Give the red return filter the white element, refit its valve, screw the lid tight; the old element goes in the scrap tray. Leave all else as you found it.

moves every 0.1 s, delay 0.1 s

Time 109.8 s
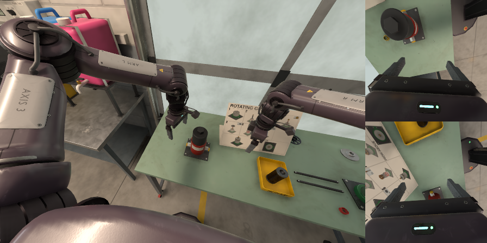C547 R581628333500600500450500413110e609533268 L492621346500600500444500417110e430520314

hold
hold
hold
hold
hold
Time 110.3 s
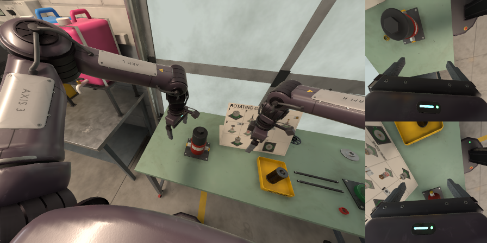C547 R581628333500600500450500413110e609533268 L492620346500600500444500417110e430520314

hold
hold
hold
hold
hold
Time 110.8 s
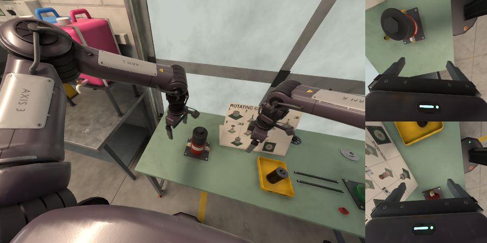C547 R581628333500600500450500413110e609533268 L492620346500600500444500417110e430520314

done
